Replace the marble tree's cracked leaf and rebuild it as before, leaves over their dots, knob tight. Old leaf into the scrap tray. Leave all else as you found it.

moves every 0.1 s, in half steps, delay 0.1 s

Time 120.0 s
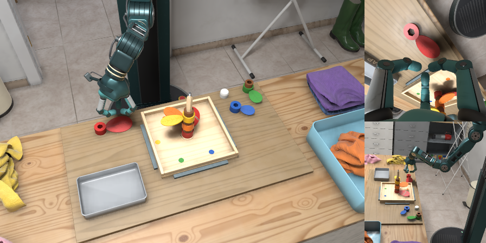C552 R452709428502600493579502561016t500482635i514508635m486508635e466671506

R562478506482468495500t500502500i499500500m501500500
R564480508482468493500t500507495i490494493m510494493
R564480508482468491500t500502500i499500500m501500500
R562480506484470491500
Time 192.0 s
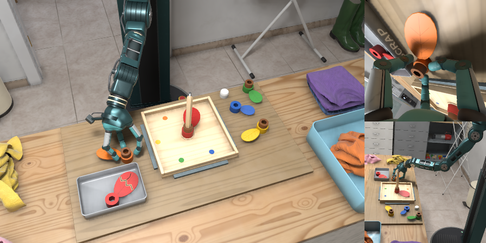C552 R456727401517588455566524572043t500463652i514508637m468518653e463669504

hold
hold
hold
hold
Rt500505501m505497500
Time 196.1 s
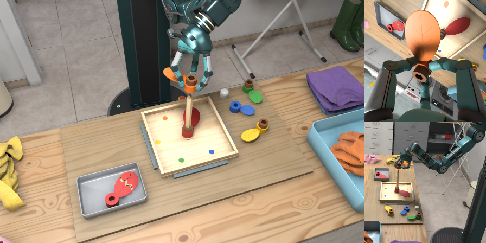C552 R507668422491590458594522526031t500475653i515509638m475515654e499657498

hold
R498512498
R496524496500500498500
R496528496
R498526498
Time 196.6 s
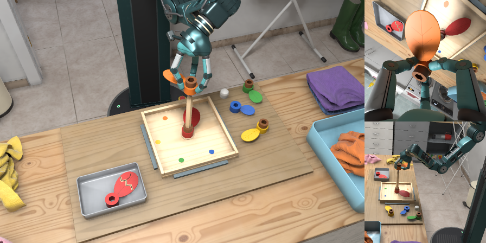C552 R506671422491590458594521526031t500475653i515509638m475515654e498658498

R498524502
R500522502
R500522500
R500524500
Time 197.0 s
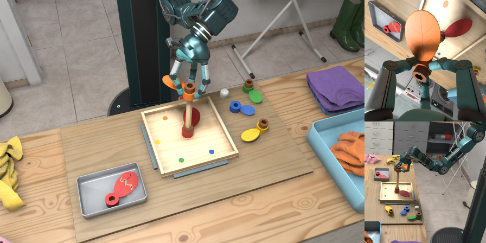C552 R506676422492590458594521526031t500475653i515509638m475515654e497660500

R500524500
R500524500
R500524500
R500524502498500500500
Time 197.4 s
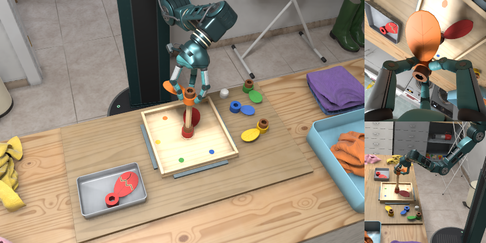C552 R506682422492590458594521526031t500476653i515509638m475515654e496661501

R500534502496500502500
R500544502494500502500
R498550502
R498554502496500500500
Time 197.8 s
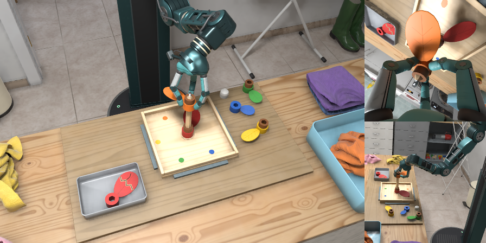C552 R506689422491589455594522526031t500476653i515509638m474515654e495664504

R500558502
R500560502
R500560500
R500558500
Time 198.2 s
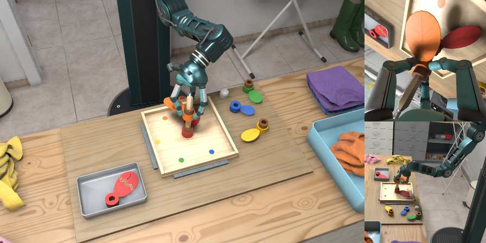C552 R506701422491588454594523525031t500476653i515509638m474515655e493667507

R500546502
R500532502
R500518502
hold
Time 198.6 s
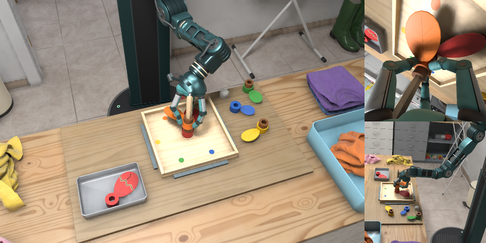C552 R506712422491588454594523525031t500476653i515509638m474515655e492667508

hold
Rt500494499i499500500m495503500
Rt500496499m496502500
R498500500t500496498m496502499
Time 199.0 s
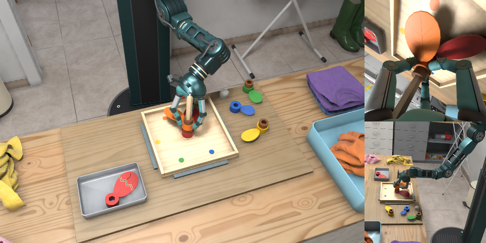C552 R506713422491588454594523525032t500475653i515508638m473515655e492667508

Rt500493500m496502500
Rt500491501i501500500m498501500
Rm499501499
hold
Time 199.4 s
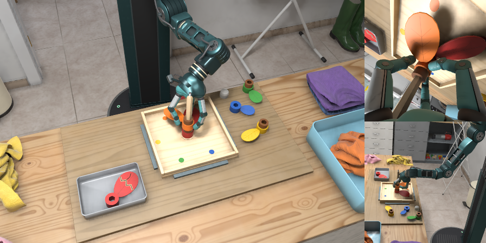C552 R506713422491588454594523525041t500466652i514508638m469518654e492668508

Rt500499500
hold
hold
R502488504m499500499
R502476508
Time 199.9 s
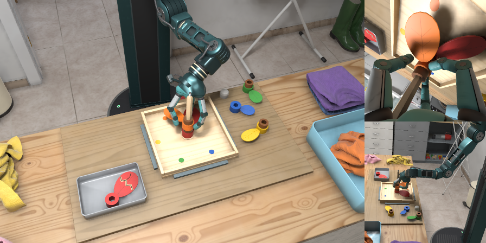C552 R506712422491588454594523525043t500463652i515509638m469518653e492667508

R502468510
R504466512
R505474522
R507486534
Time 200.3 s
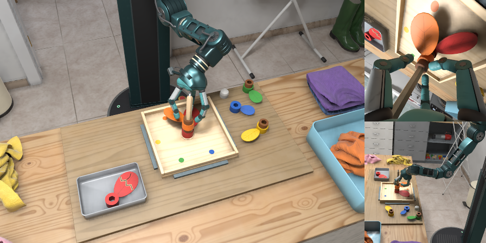C552 R507705424491588454594523525044t500463652i515509638m468518652e492668510

R507494536
R505496528
R501498516
hold
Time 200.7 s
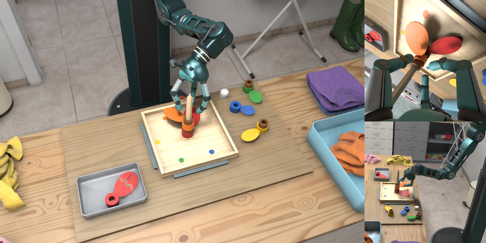C552 R508704431491588454594523525044t500463652i515509638m468518652e492671514

hold
hold
R514500506500492500500t500498493i498499499m498501493
R526500515500482500500t500502488m503498485
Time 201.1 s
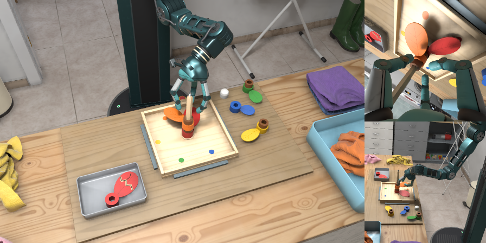C552 R508704431491588454594523526044t500463652i515509638m468518652e492671515

R538500515500474500500t500506486i498499499m505497486
R546502510500468500500t500509490m507496491
R552504504500464500500m508495497
R554506502500464500500t500505498m509495499
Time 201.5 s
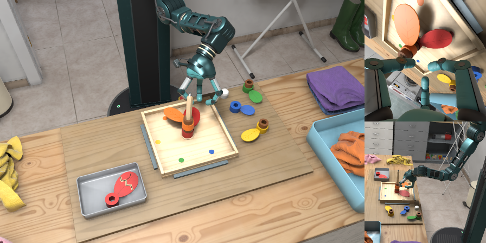C552 R517704434501588453586523545032t500471637i513507637m475515637e491672518

R554504500500464500500t500506500m511494500
R554504498500462500500t500508500m509495500
R554506498500462500500t500511500m505497500
R554506496500464500500t500502499i497498498m502499498
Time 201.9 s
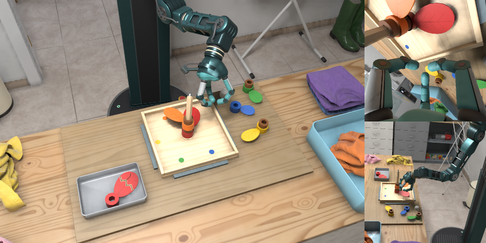C552 R530705434513588455570523567019t500478636i513507637m486508637e492673520

R554506494500464498500t500506496i489494493m510494493
R554508494500464498500t500503500i500500501m501499500
R554508494500464500500t500504499i497498498m504498498
R554508494500464500500t500508496i493496494m509495494
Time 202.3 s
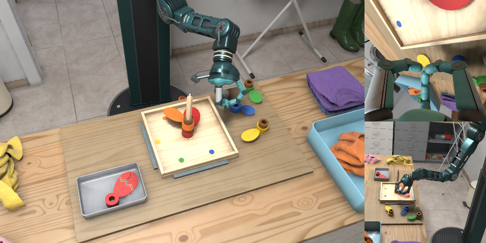C552 R542707433525589461550523584007t500485635i508505634m491505634e493672519

R556510494500462500500t500500502i504502502m497502502
R556510494500462500500
R556512492500464498500
R558514490500464498500t500499501
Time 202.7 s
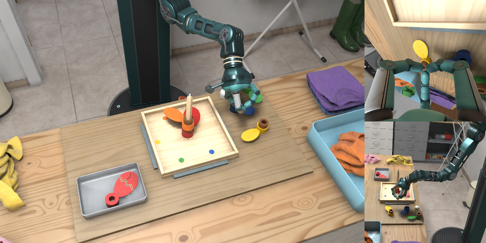C552 R555709432534589470524523594009t500486636i511506636m489506635e496670516

R556518492500464500500
R552518492500468500500
R542522493500474500500
R528522497500482498500
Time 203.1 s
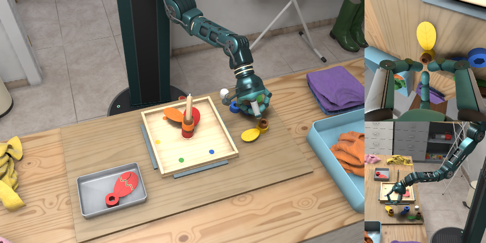C552 R567713430541589479500523597012t500486637i512507636m488507636e500665510

R512514498500492498500
hold
R500498500
hold
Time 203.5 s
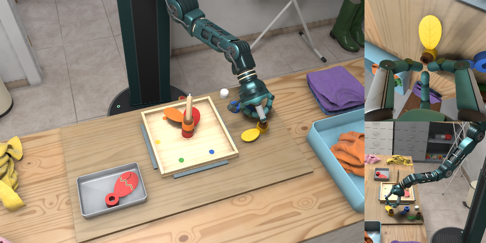C552 R570716430542589482494523597012t500486637i512507636m488507636e502663508

Rt500485508m508495501
Rt500478509m490506507
Rt500481507m484509508
Rt500490503m484509508
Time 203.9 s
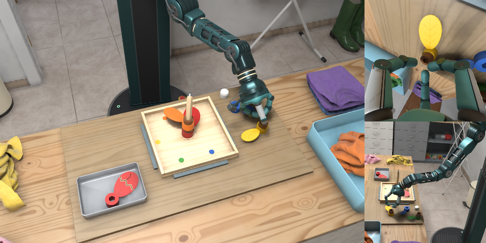C552 R570716430542589482494523597024t500469645i512507636m486508641e502663508

Rt500497502m485509506
Rm489506505
Rm490506504
Rt500501499m493504504
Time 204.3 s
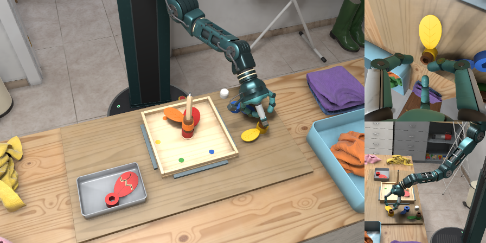C552 R570716430542589482494523597042t500463647i512507636m467519649e502663508

Rm494504503
hold
Rt500498502
Rt500496503
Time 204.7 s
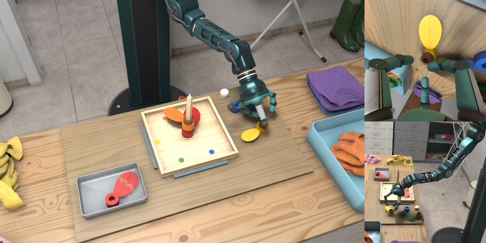C552 R570716430542589482494523597049t500461649i512507636m460523652e502663508

Rt500495504
Rt500502503m506496500
Rt500503502
Rt500502502
Rt500499501
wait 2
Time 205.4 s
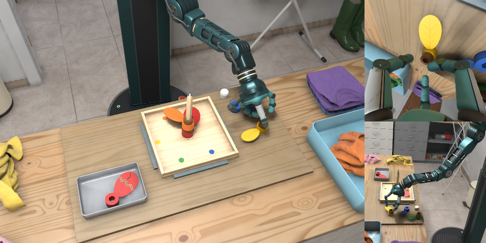C552 R570716430542589482494523597044t500462652i512507636m466520652e502663508

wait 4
R498508500500498500500
R496518502
R496526502500498500500
R496532502
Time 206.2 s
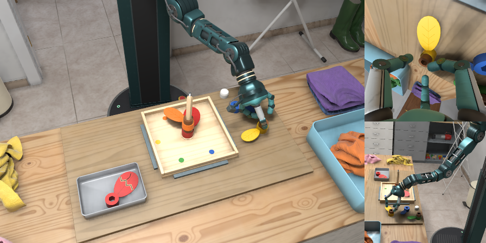C552 R569718430542589482493523597044t500462652i512507636m466520652e501663508

R496538500500498500500
R498544500500496500500
R504536498
R506522496
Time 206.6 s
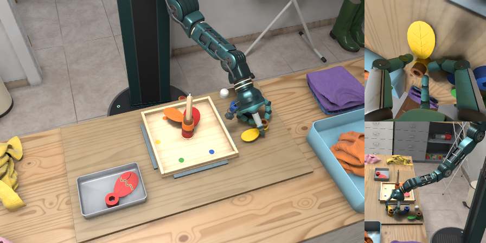C552 R569727430543589483491523597044t500462652i512507636m466520652e502662506

R506510498
hold
hold
hold
Rt500506501m503498501
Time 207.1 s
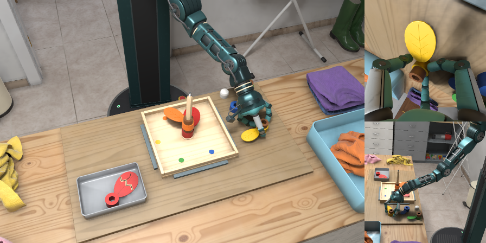C552 R570729430543589483491523597044t500462652i512507636m466520652e504660504

hold
Rt500506500m503498501
Rt500507500m504498501
Rm504498501
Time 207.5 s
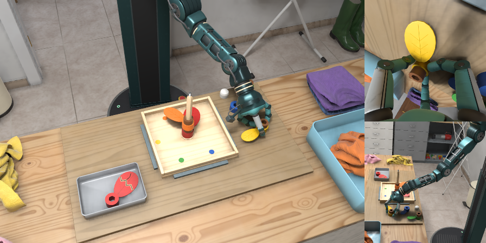C552 R570729430543589483491523597038t500468653i512507636m469518653e504660504

Rm505497500
Rm506497499
Rt500502499m506497499
Rm506496499
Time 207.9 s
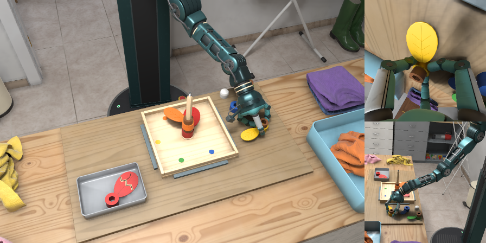C552 R570729430543589483491523597032t500472653i513507637m473515654e504660504

Rt500502498
Rt500503498
hold
hold
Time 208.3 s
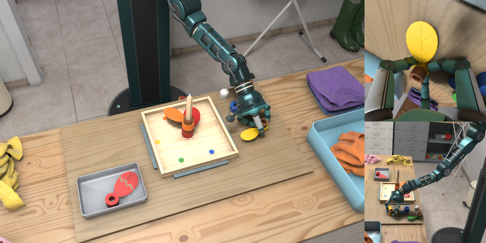C552 R570729430543589483491523597031t500472652i513507636m474515654e504660504

Rt500503500
hold
hold
hold
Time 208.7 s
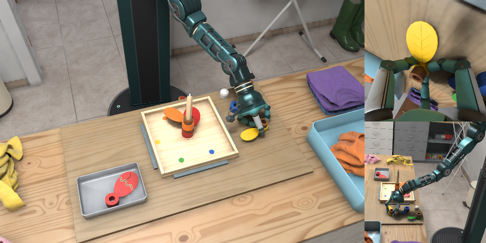C552 R570729430543589483491523597031t500473653i513507637m474515654e504660504

hold
R498480500
R496458498
R488438498500502500500t500500499
R476424497500504500500
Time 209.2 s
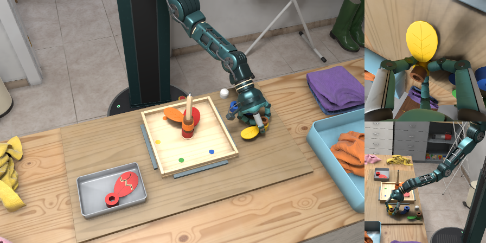C552 R569725430543589483491523597031t500473653i513508637m475515654e502662506

R460412497500504500500t500501500
R450406494500506502500t500503500
R444404492502506502500t500505500
R440406490502508502500t500506499
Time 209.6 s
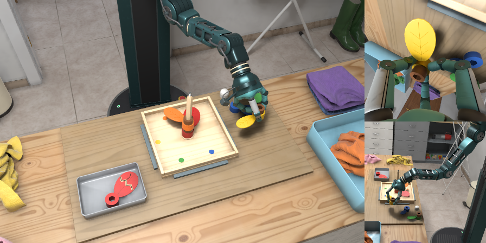C552 R562706429542589481495523597031t500471653i513508637m476514654e497666509

R436410490502508502500
R432412490502510502500
R426416490500510500500
R422422487500512500500
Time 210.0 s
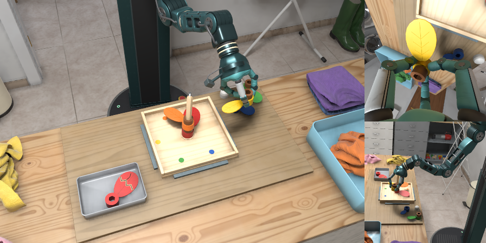C552 R548687427540590480500522598031t500472653i513508637m476514654e493666507

R418428487502514502500
R412432487502514502500
R406444487502514502500
R402458487504516502500
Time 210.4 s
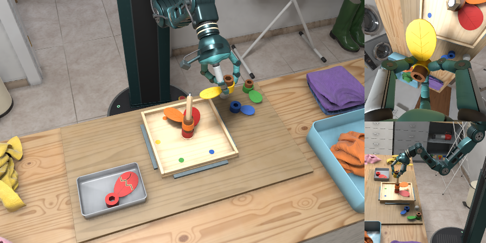C552 R530671425537590476510522597031t500473653i513508637m476514654e488665502

R402478487502516502500
R412498487502516502500
R440518492502512502500
R466524495
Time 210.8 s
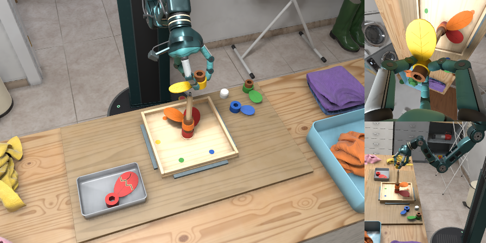C552 R509666422533591474521520596031t500473653i513508637m476514654e481664498

R486518498500502502500
hold
hold
hold
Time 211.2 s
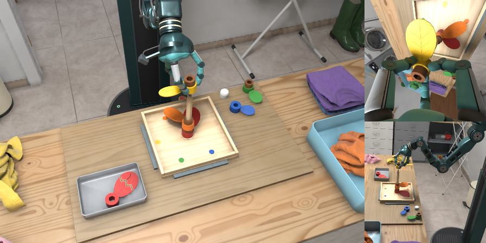C552 R505669421532591473523520595031t500473653i513508637m476514654e479666500

hold
R502510500502500504500
R504520500504500508500
R504526500504500506500
R502526500
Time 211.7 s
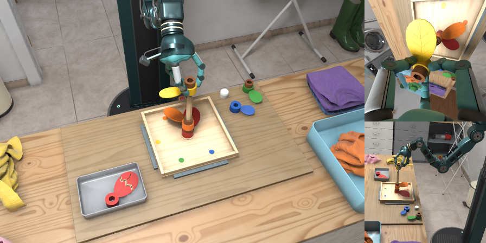C552 R505671421529592474523520595031t500473653i513508637m476514654e480666500

R500526500
R500524500
R500524500
R500524500
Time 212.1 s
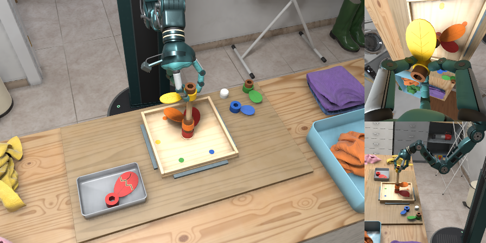C552 R505677421528593475523519596031t500473653i513508637m476514654e479667503

R500526500
R500526500
R500524500
R500528502498500496500
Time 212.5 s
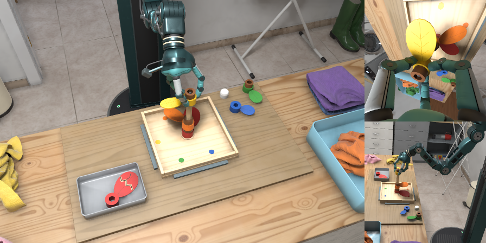C552 R505683421528593475522519596031t500473653i513508637m476514654e478669505

R498540502492500492500
R498550500488500490500
R498558502492500492500
R500560502
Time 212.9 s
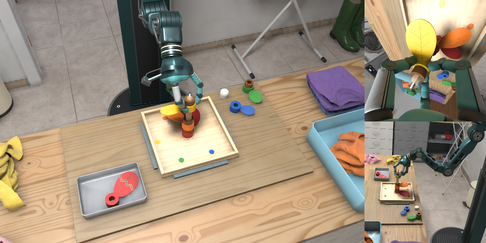C552 R505691421533590471523522595031t500473653i513508637m476514654e476673512

R500552500
R500538500
R500520502
hold
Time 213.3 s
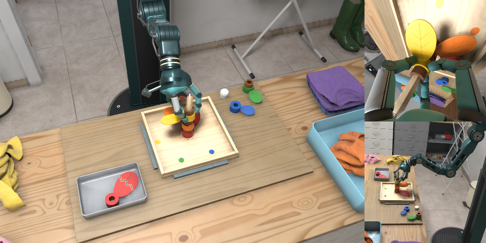C552 R505702421534589470524523594031t500473653i513508637m475514654e475675516

hold
hold
Rt500495499m495503500
Rt500496498m496502499
R500500500t500496498m496502499
